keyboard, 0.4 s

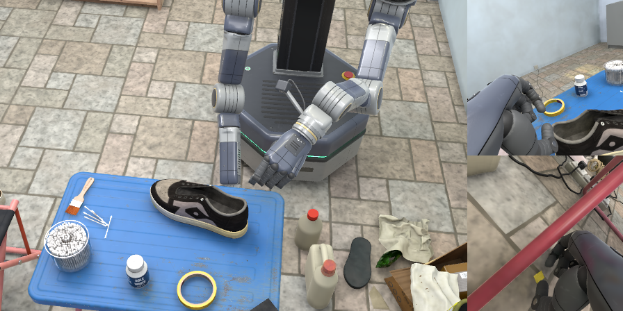R 69 1496 813, 0 100 -2, 19 -2 -98, 11, tips 17 28 107, 18 66 108, 6 44 74, -10 40 66, -22 39 60. L 72 905 693, -55 82 -15, 35 38 86, 8, tips 17 -31 106, 18 -64 108, 6 -43 74, -10 -40 66, -22 -39 60. Camera 1518, 2 77 64, 100 -3 0

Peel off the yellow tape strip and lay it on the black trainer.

R> d1 f5 s2
